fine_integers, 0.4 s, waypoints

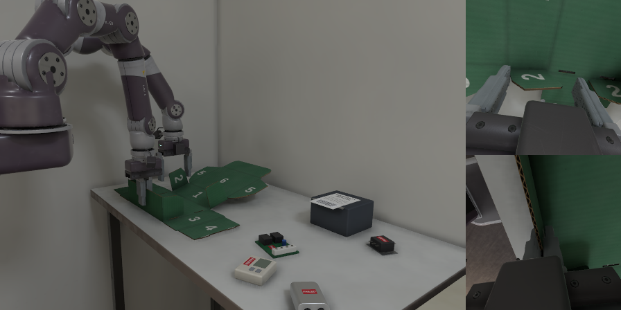R 364 12 35, 0 0 -100, 100 0 0, 7. L 525 122 63, 0 0 -100, -100 2 0, 92. Base. Camera -67 -961 375, 60 77 -19, 79 -61 0
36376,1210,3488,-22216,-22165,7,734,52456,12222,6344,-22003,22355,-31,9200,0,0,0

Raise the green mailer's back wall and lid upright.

36445,1210,2954,-22280,-22119,-10,0,48928,12296,8237,-22101,22450,118,8375,-8,-3,2
